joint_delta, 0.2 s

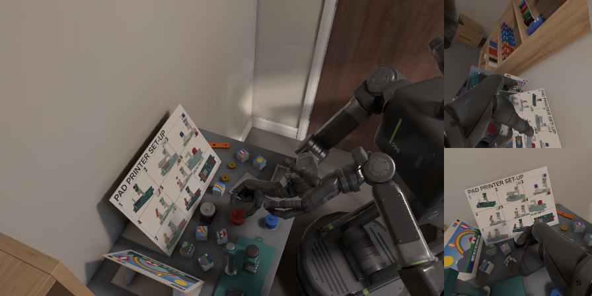R joints 42 1 -44 100 -26 -102 118, 577 -48 954, 70 26 -66, 35 -94 0, 29, tips 15 16 124, 15 77 125, 6 43 74, -10 40 66, -21 39 59. L joints 92 36 -66 126 -143 90 -13, 512 50 1199, 65 -72 -23, -65 -69 32, 96, tips 15 12 123, 21 -106 124, 4 -106 125, -13 -107 122, -28 -104 102. Torso joints 278. Base. Camera 753 460 1903, -16 -61 -77, -96 28 -3

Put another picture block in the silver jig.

R536461450370471473627501t500500500i500500500m500500500r500500500l501500499 L499500500500500499500500 B500500500
